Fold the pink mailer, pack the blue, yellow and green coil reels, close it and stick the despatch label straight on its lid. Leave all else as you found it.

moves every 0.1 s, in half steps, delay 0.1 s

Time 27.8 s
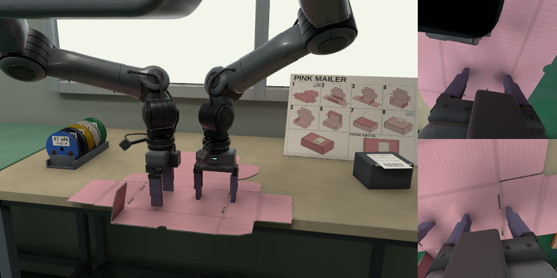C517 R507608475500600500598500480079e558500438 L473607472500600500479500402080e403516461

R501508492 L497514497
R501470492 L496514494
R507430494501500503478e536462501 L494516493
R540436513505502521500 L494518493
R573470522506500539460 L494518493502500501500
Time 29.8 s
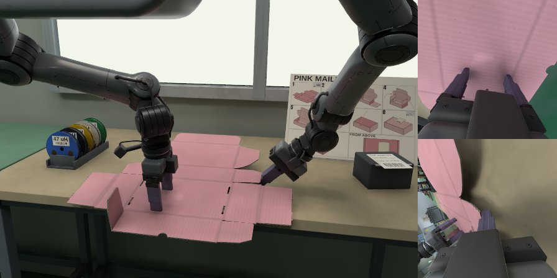C517 R536605494433571524572569495000e579503419 L472607472503599515479516403080e397518459

L496524494483500504500
L494528493483500504500
L493530491484500502500
L493530491
L493528491499500502500
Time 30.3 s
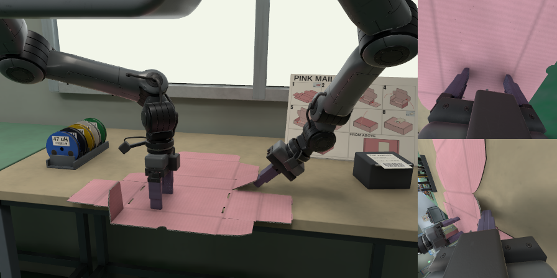C517 R535605494433570524572570495000e579503418 L472608472501600500479500402080e402517460

hold
hold
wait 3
R502502494
hold
hold
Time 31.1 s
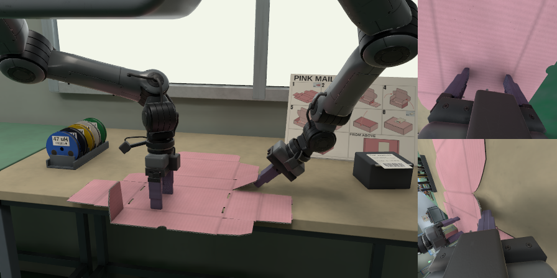C517 R535605494433570524572570495000e579503418 L472608472500600500479500402080e403517460

hold
R486488499
R471474502
R459462506499500497500
R457460507498500495500
R450466508497500490500e504478512
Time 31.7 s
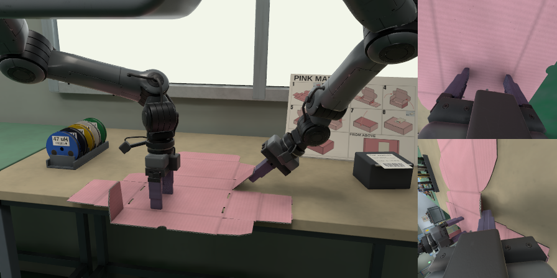C517 R528599495434571524573569495000e582501418 L472608472500600500479500402080e403517460

R445480509496502483500
R443494510494504476500
R443508508494504472500
R450520508493504469500
R455532506491504467500
